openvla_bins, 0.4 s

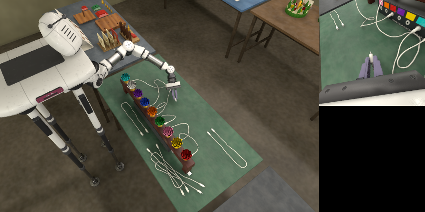R 125 -65 1718, 19 98 9, -98 20 -10, 10. Base. Camera 2248, -2 -57 -82

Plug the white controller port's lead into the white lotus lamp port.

85 94 101 118 162 171 0 128 128 128
